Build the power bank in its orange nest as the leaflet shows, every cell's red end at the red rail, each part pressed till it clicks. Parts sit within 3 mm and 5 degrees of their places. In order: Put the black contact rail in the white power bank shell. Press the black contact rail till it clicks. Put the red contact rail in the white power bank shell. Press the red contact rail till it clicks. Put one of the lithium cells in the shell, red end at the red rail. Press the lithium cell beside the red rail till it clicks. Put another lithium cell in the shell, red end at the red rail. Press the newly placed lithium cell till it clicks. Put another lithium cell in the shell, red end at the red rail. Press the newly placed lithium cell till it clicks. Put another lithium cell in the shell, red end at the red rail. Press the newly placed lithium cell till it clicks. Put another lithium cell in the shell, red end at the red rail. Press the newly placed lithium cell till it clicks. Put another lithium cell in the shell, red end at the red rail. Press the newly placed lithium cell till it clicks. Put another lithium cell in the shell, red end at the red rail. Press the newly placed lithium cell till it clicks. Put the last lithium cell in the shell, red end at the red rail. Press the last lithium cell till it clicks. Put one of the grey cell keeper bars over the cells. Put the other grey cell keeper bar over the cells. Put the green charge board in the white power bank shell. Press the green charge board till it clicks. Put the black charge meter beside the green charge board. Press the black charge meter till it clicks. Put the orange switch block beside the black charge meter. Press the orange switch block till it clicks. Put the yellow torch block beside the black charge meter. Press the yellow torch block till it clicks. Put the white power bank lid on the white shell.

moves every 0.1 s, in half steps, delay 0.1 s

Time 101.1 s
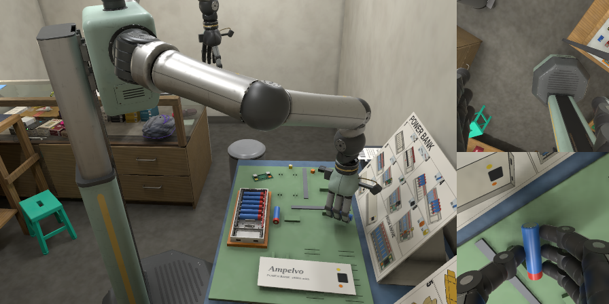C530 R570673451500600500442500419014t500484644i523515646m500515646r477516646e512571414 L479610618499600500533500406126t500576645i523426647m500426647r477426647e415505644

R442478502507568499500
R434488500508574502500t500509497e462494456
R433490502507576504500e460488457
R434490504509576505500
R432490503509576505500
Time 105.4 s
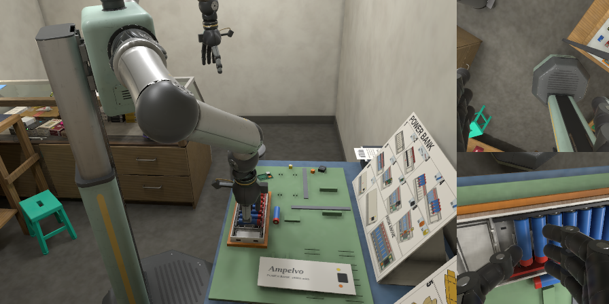C530 R504671455504597526515474595022t500479645i523520647m500520647r477520646e472558382 L478610618499600500533500406126t500576645i523426647m500426647r477426647e415506644

R500500512
R499508506
R497514501
R498512499
R497512501
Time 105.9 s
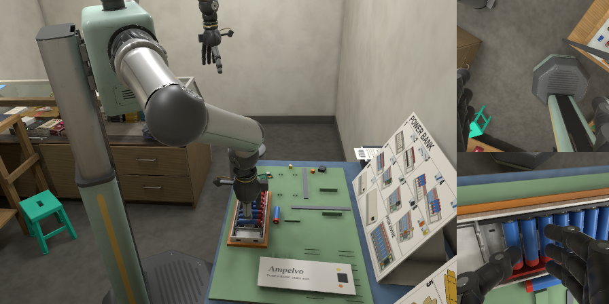C530 R505672457504597525515475596023t500479644i523520647m500520647r477520647e475560383 L478610618499600500533500406126t500576645i523426647m500426647r477426647e415506644

Rt500497501
Rt500496502
Rt500495502
Rt500494503
R500504504t500492503i500502500m500502500r500502500
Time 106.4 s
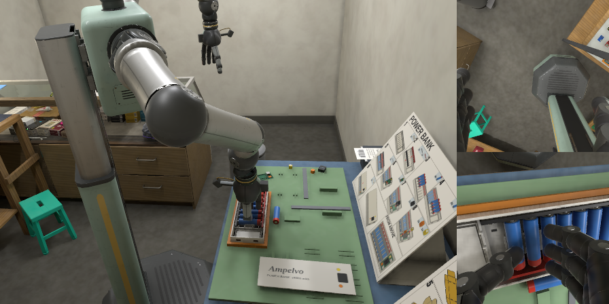C530 R505672457504597524515476596021t500481643i523520647m500520647r477520647e475561383 L478610618499600500533500406126t500576645i523426647m500426647r477426647e416506644

R503488506t500487503i500506500m500506500r500506500
R511472509500500500500t500482502i500509500m500509500r500509500
R519470511497502501500t500485500i500511500m500511500r500511500
R524480514t500490499i500511500m500512500r500511500
R528488515497500501500t500492499i500512500m500512500r500512500
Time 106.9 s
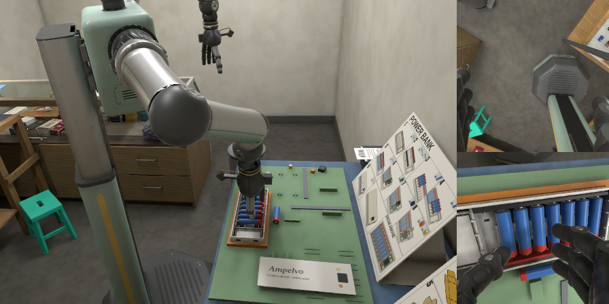C530 R508668459504597523515476596047t500465646i523530647m500530647r477530647e476561383 L478610618499600500533500406126t500576645i523426647m500426647r477426647e415506644

R528492515495500502500t500491500i500512500m500512500r500512500
R530494516t500490500i500512500m500512500r500512500
R531494515496500500500t500488500i500512500m500512500r500512500e537512520
R529496514494500499500t500488500i500512500m500512500r500512500
R531498515494502499500t500487500i500512500m500512500r500512500
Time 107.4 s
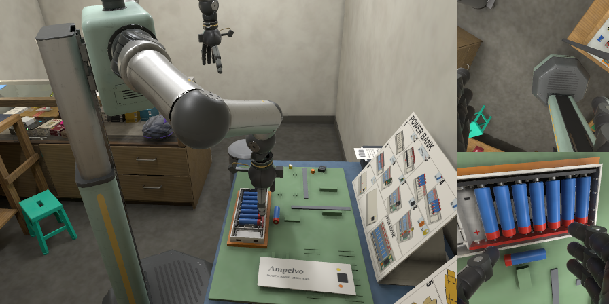C530 R516666463503598520516480597078t500452645i523548647m500548647r477548647e484565387 L479610618499600500533500406126t500576645i523426647m500426647r477426647e415505644

R526504515495502502500t500487500i500512500m500512500r500512500
R528502515495500502500t500489500i500511500m500511500r500511500
R528502515t500487499i500511499m500511499r500511499
R523502513497500501500t500489500i500510500m500510500r500510500
R514502508t500487499
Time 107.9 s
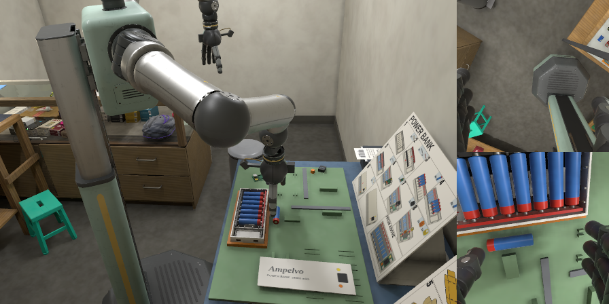C530 R524667467502599515516484597112t500435645i523565647m500565647r477565647e492568393 L479610618499600500533500406126t500576645i523426647m500426647r477426647e415505644

R509500505498500499500t500492500i500507500m500507500r500507500
R503500502498500499500
hold
hold
hold
hold
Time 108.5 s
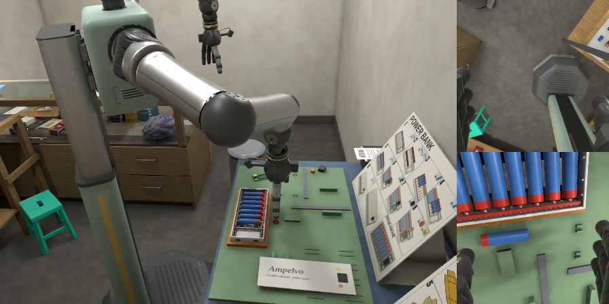C530 R526668468502599514517486598126t500425645i523574647m500574647r477574647e495569396 L478610618499600500533500406126t500576645i523426647m500426647r477426647e415505644

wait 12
R496516500
R496532500
R496534500
R497526501
R498516499
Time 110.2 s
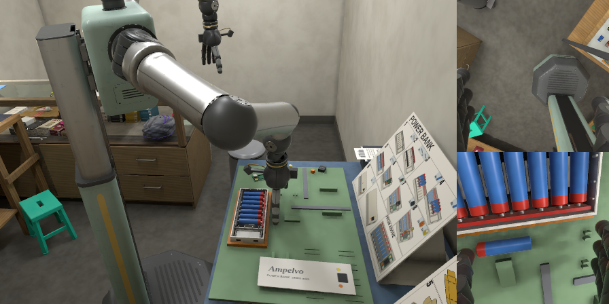C530 R526674468502599514517486598126t500425645i523574647m500574647r477574647e496571396 L478610618499600500533500406126t500576645i523426647m500426647r477426647e415505644

R498510499
R497506501
hold
R499500506
R501498510
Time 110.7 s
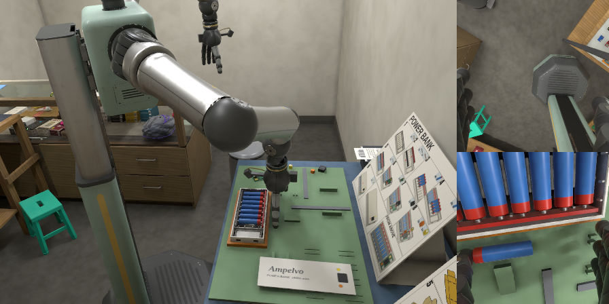C530 R526676468502599514517486598126t500424645i523574647m500574647r477574647e496573397 L478610618499600500533500406126t500576645i523426647m500426647r477426647e415505644

R500498512
R500498512
R500498512
R500498512
R500498512
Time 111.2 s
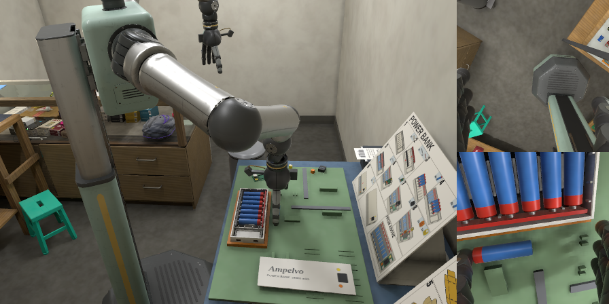C530 R526676471502599514517486598126t500424645i523574647m500574647r477574647e498574399 L478610618499600500533500406126t500576645i523426647m500426647r477426647e415505644

R500498512
R500500512
R500500509
R499498506
R500496504
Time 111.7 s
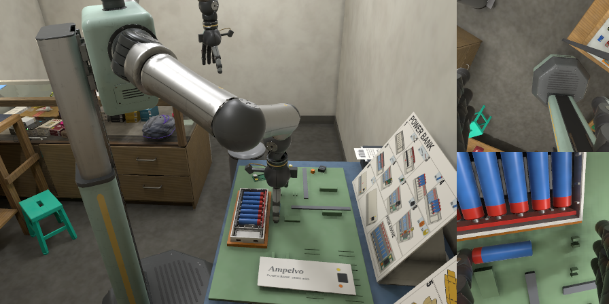C530 R527676474502599514517486598126t500424645i523574647m500574647r477574647e500575401 L478610618499600500533500406126t500576645i523426647m500426647r477426647e415505644

R497490501
R497482496
R497474496
R499468502
R498474503
